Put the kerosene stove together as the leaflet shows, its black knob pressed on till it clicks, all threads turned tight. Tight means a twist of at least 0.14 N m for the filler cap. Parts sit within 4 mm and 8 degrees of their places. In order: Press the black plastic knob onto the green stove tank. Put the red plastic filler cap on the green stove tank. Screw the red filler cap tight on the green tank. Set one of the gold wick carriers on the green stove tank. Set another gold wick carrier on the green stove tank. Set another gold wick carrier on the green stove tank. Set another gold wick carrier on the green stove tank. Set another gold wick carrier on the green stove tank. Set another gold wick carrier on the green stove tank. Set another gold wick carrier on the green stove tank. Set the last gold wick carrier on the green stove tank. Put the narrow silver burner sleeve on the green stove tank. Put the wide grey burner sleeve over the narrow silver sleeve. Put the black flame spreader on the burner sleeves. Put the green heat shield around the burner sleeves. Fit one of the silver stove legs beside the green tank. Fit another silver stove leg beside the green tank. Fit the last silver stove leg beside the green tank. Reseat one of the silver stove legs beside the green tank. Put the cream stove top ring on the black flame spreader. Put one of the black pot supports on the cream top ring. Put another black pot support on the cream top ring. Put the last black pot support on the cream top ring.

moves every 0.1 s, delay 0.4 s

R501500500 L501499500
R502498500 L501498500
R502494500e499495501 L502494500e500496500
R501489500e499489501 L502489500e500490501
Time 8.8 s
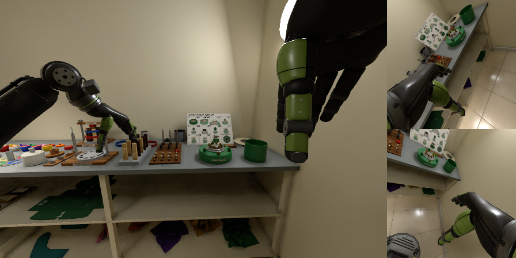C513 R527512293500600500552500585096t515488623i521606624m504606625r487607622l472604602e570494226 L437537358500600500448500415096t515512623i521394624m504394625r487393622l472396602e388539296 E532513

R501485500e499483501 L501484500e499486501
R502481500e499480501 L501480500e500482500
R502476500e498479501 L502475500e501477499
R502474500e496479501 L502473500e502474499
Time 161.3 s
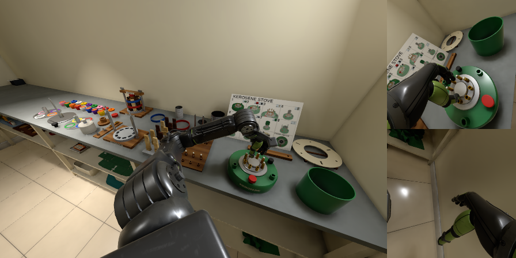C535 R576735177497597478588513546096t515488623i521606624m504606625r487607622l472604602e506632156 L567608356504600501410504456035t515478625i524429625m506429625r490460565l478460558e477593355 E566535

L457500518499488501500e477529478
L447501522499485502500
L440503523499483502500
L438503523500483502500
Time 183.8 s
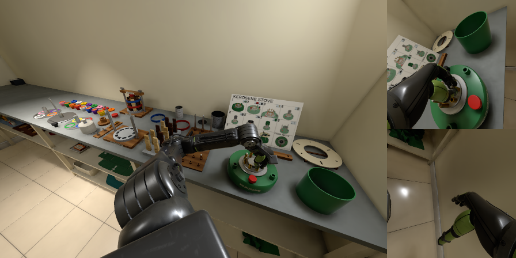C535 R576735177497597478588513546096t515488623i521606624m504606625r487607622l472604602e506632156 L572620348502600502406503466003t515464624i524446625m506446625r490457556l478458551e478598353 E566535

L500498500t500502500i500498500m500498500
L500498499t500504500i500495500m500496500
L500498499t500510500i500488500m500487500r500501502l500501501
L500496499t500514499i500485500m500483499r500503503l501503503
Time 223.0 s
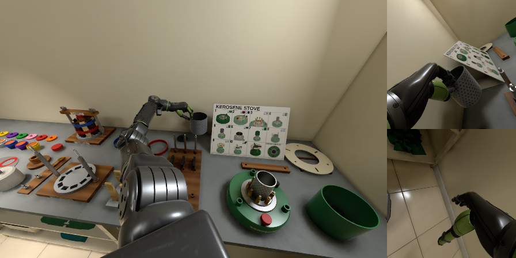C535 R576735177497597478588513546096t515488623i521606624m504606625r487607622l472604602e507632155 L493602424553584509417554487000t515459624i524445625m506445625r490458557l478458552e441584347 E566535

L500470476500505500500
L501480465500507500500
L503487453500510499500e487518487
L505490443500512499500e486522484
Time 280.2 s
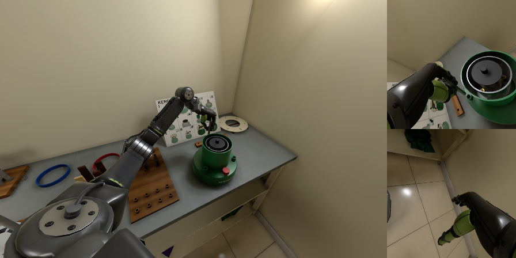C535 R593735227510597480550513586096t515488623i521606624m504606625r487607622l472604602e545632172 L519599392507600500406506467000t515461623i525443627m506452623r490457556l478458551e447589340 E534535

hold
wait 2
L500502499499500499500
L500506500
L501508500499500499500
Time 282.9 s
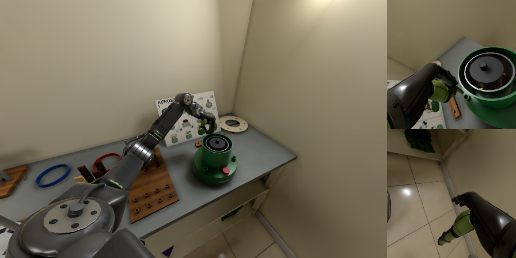C535 R593735227510597479550513586096t515488623i521606624m504606625r487607622l472604602e545632172 L519605392511599497406509467000t515461623i525444626m506452623r490457556l478458551e447592338 E534535

L500498498
hold
hold
hold
L500502499500500499500
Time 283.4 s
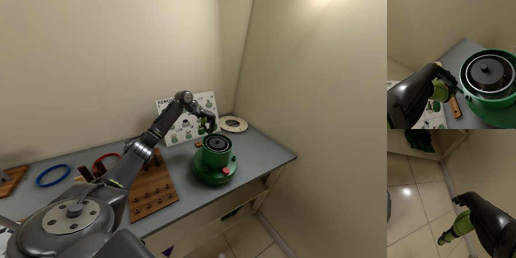C535 R593735227510597480550513586096t515488623i521606624m504606625r487607622l472604602e545632172 L519603392511599497406509467000t515461623i525444626m506452623r490457556l478458551e447591339 E534535

L500506499
L501508499499500499500
L502508500499500498500
L501508499
L501509499
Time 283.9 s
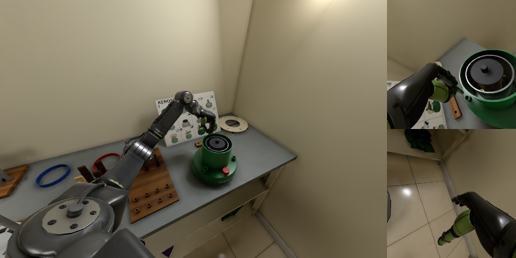C535 R593735227510597480550513586096t515488623i521606624m504606625r487607622l472604602e545632172 L519604392511599497406509467000t515461623i525444626m506452623r490457556l478458551e447591338 E534535

L500510499
L500511499
L500511499
L500510499
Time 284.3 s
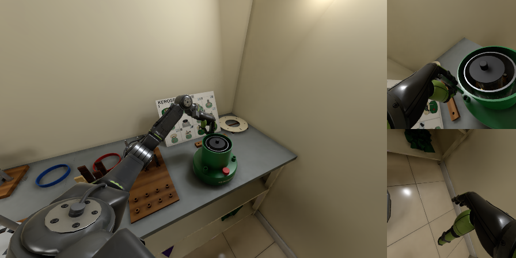C535 R593735227510597480550513586096t515488623i521606624m504606625r487607622l472604602e545632172 L520608392513599495406511467000t515461623i525444626m506452623r490457556l478458551e447594337 E534535

L500507499
L500503498
hold
hold
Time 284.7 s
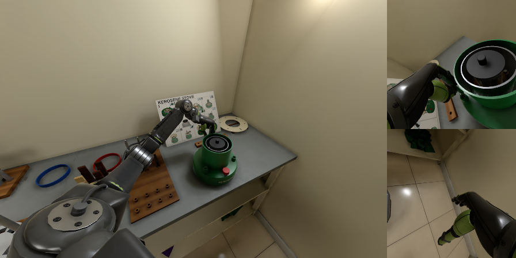C535 R593735227510597480550513586096t515488623i521606624m504606625r487607622l472604602e545632172 L520613393513599495406511467000t515462623i525444626m506452623r490457556l478458551e446596336 E534535

Lt502492498m500498501
hold
Lt502494498i498507498
Lt501498499i499503499m500499500
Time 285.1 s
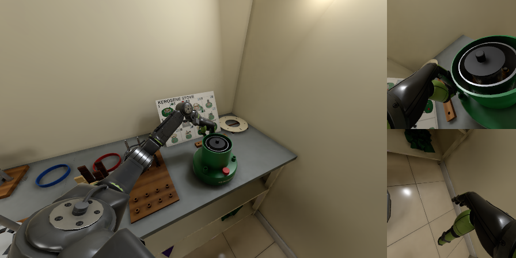C535 R593735227510597480550513586096t515488623i521606624m504606625r487607622l472604602e545632172 L520616393513599496406511467000t515462623i525444626m506452623r490457556l478458551e446597336 E534535

L500498499t500502500i500499500
Lt500504500i500497500m500497500
L500497499t500505500i500496499m500495500
Lt500513501i499486499m501478502r500501502l500501504
L500495499t500510501i499487498m501477502r500502506l500501503
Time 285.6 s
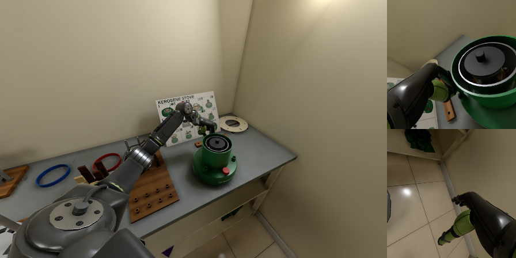C535 R593735227510597480550513586096t515488623i521606624m504606625r487607622l472604602e545632172 L520616393513599495406511467000t515461623i526443627m506452623r490457556l478458551e446597336 E534535

L499486499i498493499m500486501r500501505l501502506
L499477499t500503500i499500500m500497500r500501503l500500503
L500472499r500500502l500500503
L500473498r500500502l500500502
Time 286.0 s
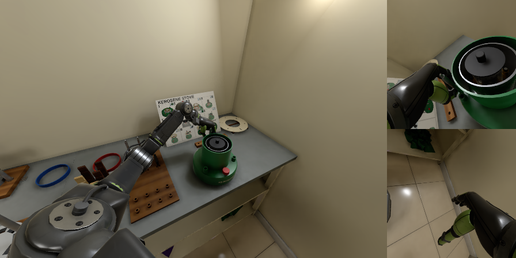C535 R593735227510597480550513586096t515488623i521606624m504606625r487607622l472604602e545632172 L520615393513599496406511467013t515468624i525436626m506444624r490458557l478459552e446597336 E534535

L500473498i500501500r500500502
L500473498r500500502
L497473494499499500500r500500502l501500501
L494474487499497500500
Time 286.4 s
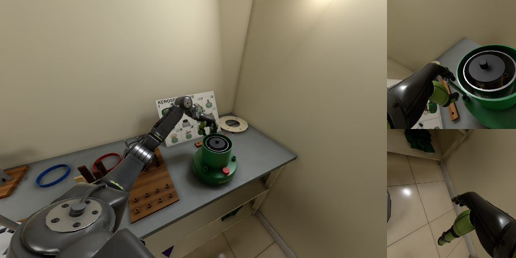C535 R593735227510597480550513586096t515488623i521606624m504606625r487607622l472604602e545632172 L520607393513599496406511467031t515475624i524430625m506430625r490459562l478460557e447593338 E534535

L489481479500495500500
L484490472501492501500r500501501l500501501
L477495471500488501500
L469496475499484501500
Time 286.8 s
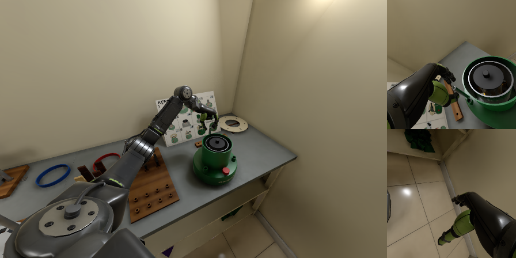C535 R593735227510597480550513586096t515488623i521606624m504606625r487607622l472604602e545632172 L519596392513599495407511466030t515475624i524430625m507430625r490459565l478460558e448588340 E534535

L458497480499479502500
L449497484499475503500
L445496488499472502500
L445496492498472502500
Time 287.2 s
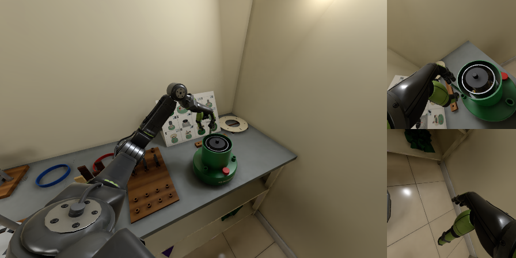C535 R592735227510597480550513586096t515488623i521606624m504606625r487607622l472604602e545632172 L513591381513599497411510455030t515475624i524430625m507430625r490460566l479461560e438591337 E534535

L445496495498473503500
L446496496498473503500
L446496497498472503500
L444497498498472503500
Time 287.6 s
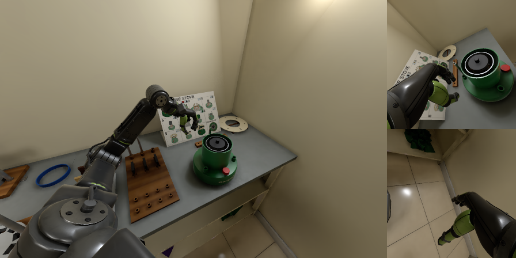C535 R593735227510597480550513586096t515488623i521606624m504606625r487607622l472604602e545632172 L492590375511599501433508426030t515476624i524430625m507430625r490460566l479461560e418590329 E534535

L445497500498472502500e485503482
L444497502498471503500e486499484
L445497506498472503500e486493486
L448497510498474502500e490494490
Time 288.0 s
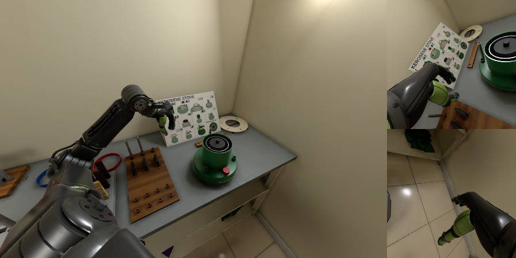C535 R593735227510597480550513586096t515488623i521606624m504606625r487607622l472604602e545632172 L468588373507600503469505405030t515476624i524430625m507430625r490460566l479461560e402585319 E534535

L457498516498479502500
L468499521498484502500
L476502524498488502500
L484504524499492501500
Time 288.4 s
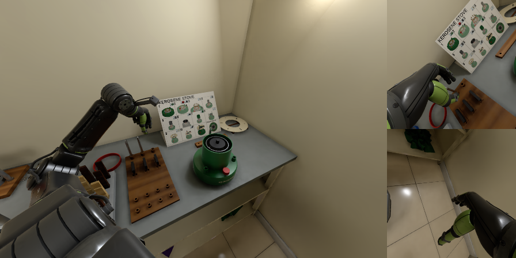C535 R593735227510597480550513586096t515488623i521606624m504606625r487607622l472604602e545632172 L446587374503600503505503400030t515476624i524430625m507430625r490460566l479461560e396585312 E534535

L490510519500495500500
L494517512500496500500
L497525505
L499529501
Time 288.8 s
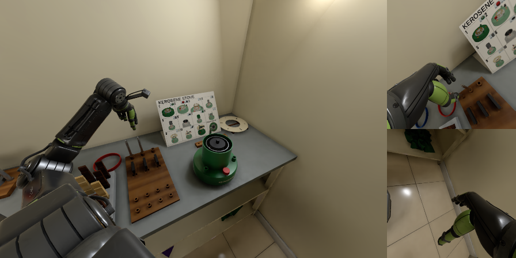C535 R593735227510597480550513586096t515488623i521606624m504606625r487607622l472604602e546632172 L428587383500600501535501406030t515476624i524430625m507430625r490460566l479461560e394580312 E534535

L501528500
L501524500
L501514500
L501505499
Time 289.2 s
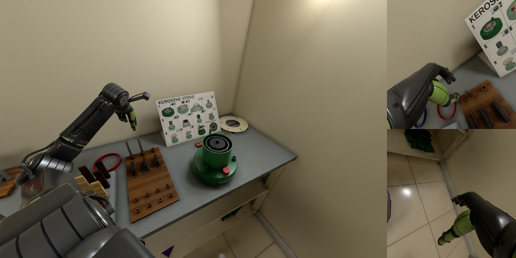C535 R593735227510597480550513586096t515488623i521606624m504606625r487607622l472604602e546632172 L424594389500600500541500409030t515476624i524430625m507430625r490460566l479461560e394582312 E534535

hold
hold
L501499500
hold
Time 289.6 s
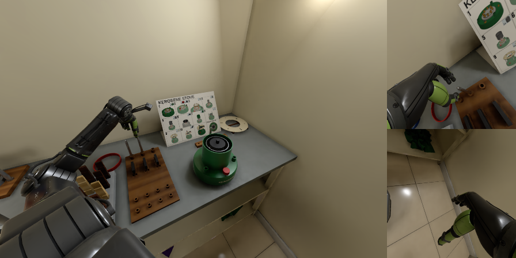C535 R593735227510597480550513586096t515488623i521606624m504606625r487607622l472604602e546632172 L424605389500600500541500409030t515476624i524430625m507430625r490460566l479461560e395589309 E534535

hold
hold
L502499500
L503499501
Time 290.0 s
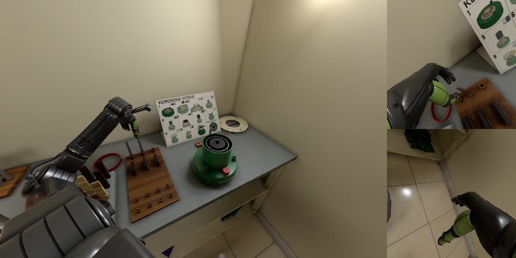C535 R593735227510597480550513586096t515488623i521606624m504606625r487607622l472604602e546632172 L424605389500600501541500409030t515476624i524430625m507430625r490460566l479461560e395589309 E534535

hold
hold
hold
hold
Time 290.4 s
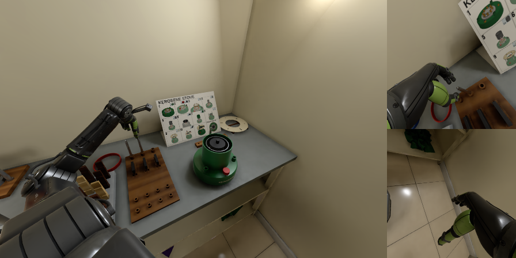C535 R593735227510597480550513586096t515488623i521606624m504606625r487607622l472604602e546632172 L424605389500600500541500409030t515476624i524430625m507430625r490460566l479461560e395589309 E534535

hold
hold
L501505500501500501500
L501512500e499505495
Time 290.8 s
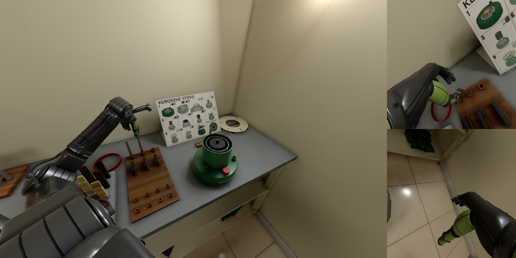C535 R593735227510597480550513586096t515488623i521606624m504606625r487607622l472604602e546632172 L425605389500600500541500409030t515476624i524430625m507430625r490460566l479461560e395588309 E534535

L501515499
L501515500500499500500
L501515500
L501513500
L501508500
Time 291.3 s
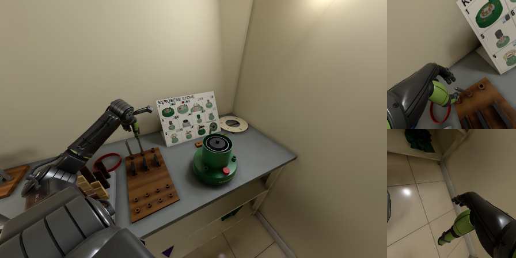C535 R593735227510597480550513586096t515488623i521606624m504606625r487607622l472604602e546632172 L425608390500600501540501409030t515476624i524430625m507430625r490460566l479461560e395590308 E534535

hold
L501499499
hold
Lt500496500i500505500m500504500
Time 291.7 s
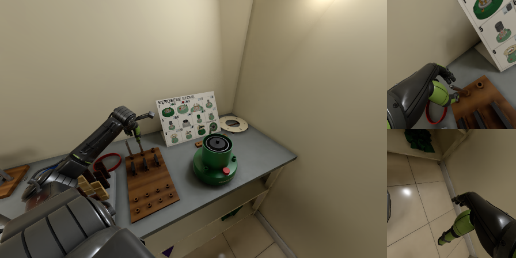C535 R593735227510597480550513586096t515488623i521606624m504606625r487607622l472604602e546632172 L425614390500600501541501409030t515476624i524430625m507430625r490460566l479461560e396593306 E534535

hold
Lt500496500i500505500m500504500
Lt500496500i500505500m500504500
Li500505500m500504500
Lt500497500i500505500m500504500
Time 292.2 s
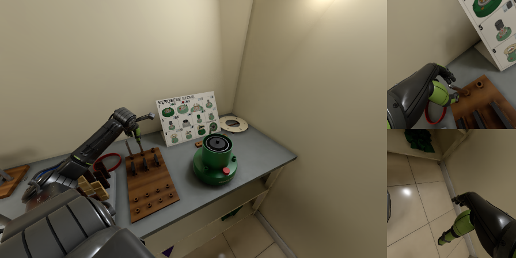C535 R593735227510597480550513586096t515488623i521606624m504606625r487607622l472604602e546632172 L425615390500600501541501409029t515475624i524432625m507431625r490460566l479461560e396593306 E534535

Lt500497500i500506500m500504500
Lt500496500i500506500m500504500
Lt500496500i500506499m500504500
Lt500496500i500506499m500504500
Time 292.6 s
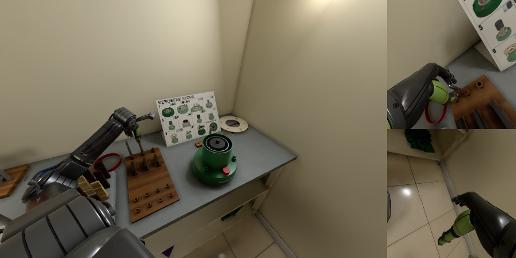C535 R593735227510597480550513586096t515488623i521606624m504606625r487607622l472604602e546632172 L425615389500600501541501409017t515470624i524439626m507437625r490460566l479461560e396593306 E534535

Lt500496500m500504500
Lt500499500i499500500m499500500
Lt500494498i499501499m500501499r500499499l500500499
Lt501490497i498503499m500503498r500500497l501500497
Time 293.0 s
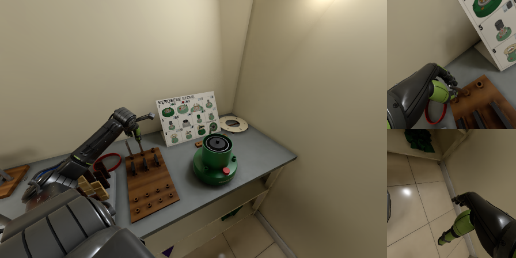C535 R593735227510597480550513586096t515488623i521606624m504606625r487607622l472604602e546632172 L425615390500600501541501409009t515466624i524445626m506441625r490460566l479461560e396593306 E534535

Lt501489496i499504498m500505497
Li499506498m499506497r500500497l501499497
Lr500500497l501500497
Lm500507498r500500497l500500498
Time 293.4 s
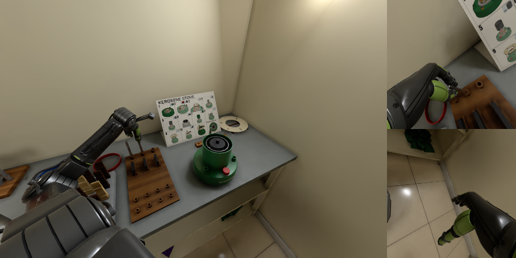C535 R593735227510597480550513586096t515488623i521606624m504606625r487607622l472604602e546632172 L425615390500600501541501409005t515465625i524447625m506443625r490460566l479461560e396593306 E534535

Lt500491497i499503499r500500497l500500498
Lt500493498i499502499m500505498
Lt500498499i500501500m499502499r500500501l501500500
Lt500501500i500499500m499499500l500500501
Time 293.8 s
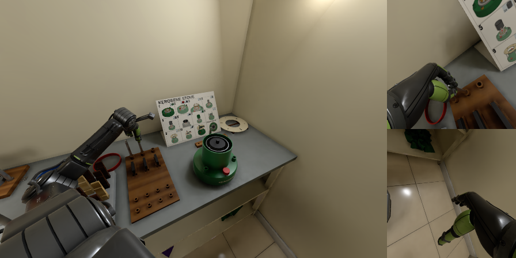C535 R593735227510597480550513586096t515488623i521606624m504606625r487607622l472604602e546632172 L425615389500600501541501409002t516462624i524449625m506443625r490460562l479461556e396593306 E534535

Lt500503500i500497500m500497500l500500501
Lt500504500i500494500m500495500
Lt500506500i501488500m501494499r500500502l500500502
Lt500504501i500490501m501497500l500500503
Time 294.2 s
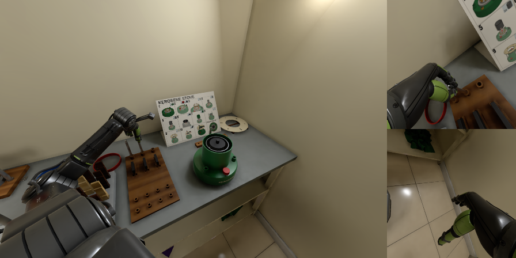C535 R593735227510597480550513586096t515488623i521606624m504606625r487607622l472604602e546632172 L425615389500600501541501409002t516463624i524450624m506443625r491460559l479461554e396593306 E534535

Lr500500502
Lr500500502l500500502
Ll500500502
Lr499500502
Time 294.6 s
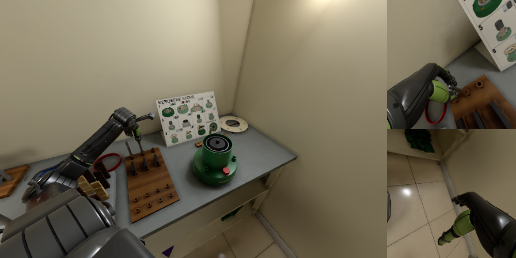C535 R593735227510597480550513586096t515488623i521606624m504606625r487607622l472604602e546632172 L425615390500600501541501409010t515466624i524445624m506439625r491460561l479461555e396593306 E534535

hold
hold
L500499499
L498499499
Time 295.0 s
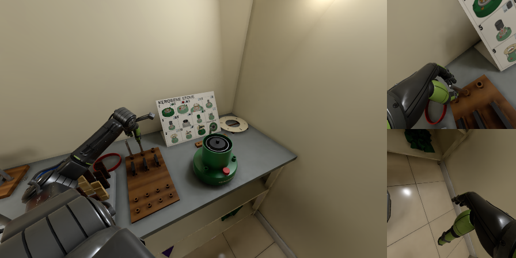C535 R593735227510597480550513586096t515488623i521606624m504606625r487607622l472604602e546632172 L425615390500600501541501409018t515470625i524437625m507436625r491460564l479461559e396593306 E534535

hold
hold
hold
Lt500494500i500505500m500505500
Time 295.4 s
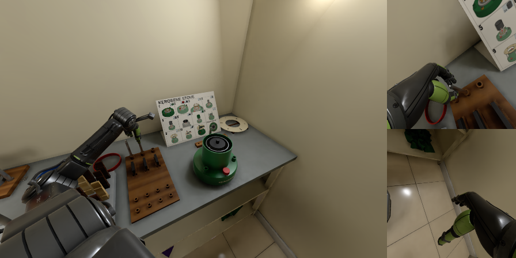C535 R593735227510597480550513586096t515488623i521606624m504606625r487607622l472604602e546632172 L425615389500600501541501409018t515470625i524437625m507436625r490460565l478461559e395593306 E534535

hold
Lt500494500i500506500m500505500
Lt500494500i500506500m500505500
Lt500499500i500501500m500505500
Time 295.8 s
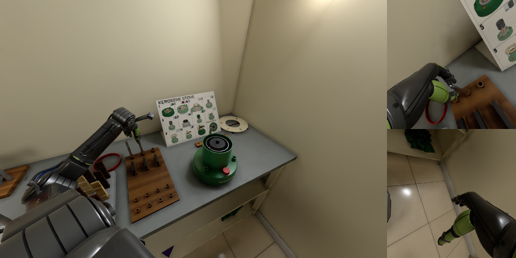C535 R593735227510597480550513586096t515488623i521606624m504606625r487607622l472604602e546632172 L424615389500600501541501409018t515470625i524437625m507436625r490460565l478461559e395593305 E534535

Lt500500499m500505500
Lt500497499i499502499
Lt500490498i499506499m500501499
Lt501486496i499508498m499501498r500499498l501500497
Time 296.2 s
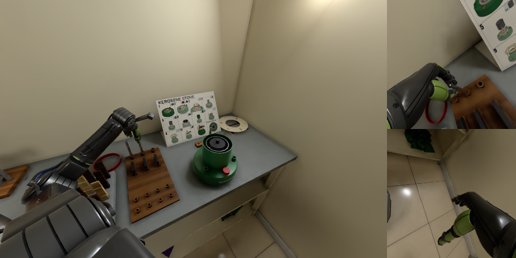C535 R593735227510597480550513586096t515488623i521606624m504606625r487607622l472604602e546632172 L424615389500600501541501409007t515464625i524442626m507443625r490460565l478461559e395593305 E534535

Lm499502498r500500497
Lt502489497
Li498508497m500503499r500500497l501500498
Lr500500497l501499498
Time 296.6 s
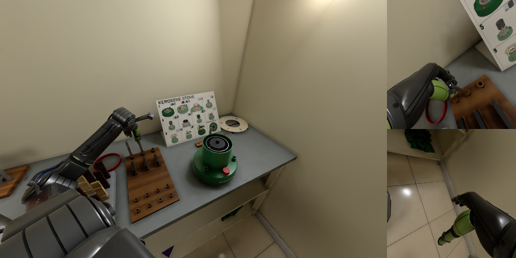C535 R593735227510597480550513586096t515488623i521606624m504606625r487607622l472604602e546632172 L424615389500600501541501409004t515464625i524443626m507446626r490460565l478461559e395593305 E534535

L501499499
Lt503490497i497508497r500499497l500500498
L501493499t504489497l500500498
L501482500t504489496i497509497r500499497l500500498
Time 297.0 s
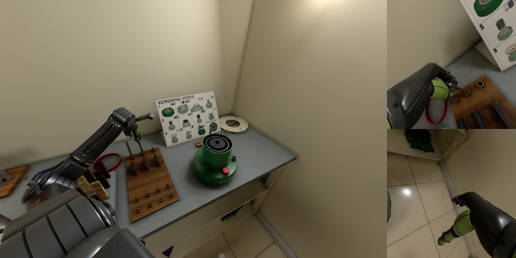C535 R593735227510597480550513586096t515488623i521606624m504606625r487607622l472604602e546632172 L424615389500600501541501409001t514461625i525443626m506446625r490460562l479461556e395593305 E534535

L504473500501501500500l500499498
L508469501503502499500t503488496r500499498
L517470501505504497500i498511496m500503499l500499499
L528472503509506495500t503488496r500499499l500499499e501494506
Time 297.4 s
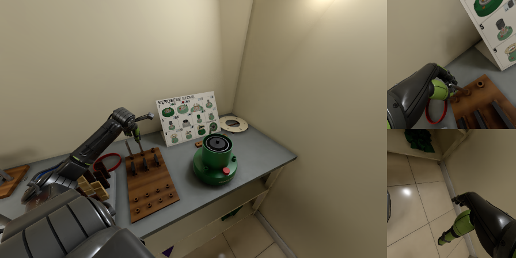C535 R593735227510597480550513586096t515488623i521606624m504606625r487607622l472604602e546632172 L424615389500600501541501409001t514461625i525443626m506447625r490460559l479460554e395593306 E534535

L539473504513509493500r500498499e502498504
L548470503516513491500i497511496m500502499
L555468500516517490500
L557469496514520489500
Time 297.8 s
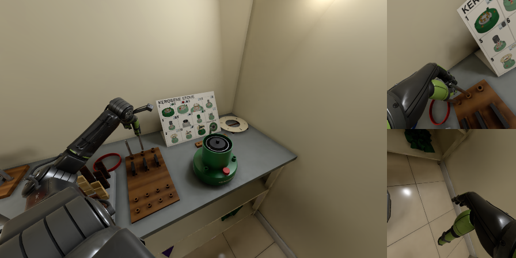C535 R593735227510597480550513586096t515488623i521606624m504606625r487607622l472604602e546632172 L428603390502600506538504408001t514461625i524442626m506447625r490459557l478459552e396589309 E534535

L558471494512521489500
L559472492510523489500
L560472491507524490500e506489514
L560472491504524491500e508482519
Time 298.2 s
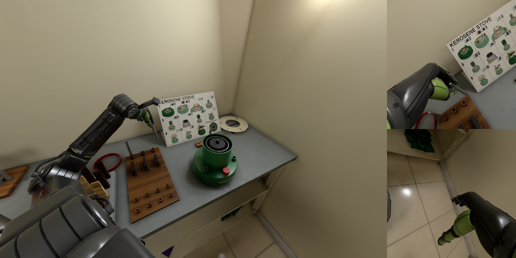C535 R593735227510597480550513586096t515488623i521606624m504606625r487607622l472604602e546632172 L448590391518595525522521405001t514461625i525443626m506448624r490457556l478458551e397589311 E534535

L557475493501522493500e516485524
L553478495500519495500e530499528
L551480496499517497500e543507531
L556480496498517499500e553503534
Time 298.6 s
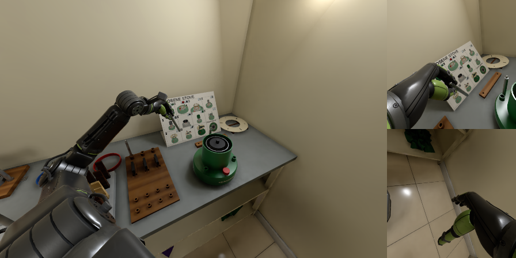C535 R593735227510597480550513586096t515488623i521606624m504606625r487607622l472604602e545632172 L475578388541587527493533406001t514461625i525442626m506448624r490457556l478458551e400587316 E534535

L562480496499517502500
L565484494500515505500
L564491492501512508500
L557503487503510511500
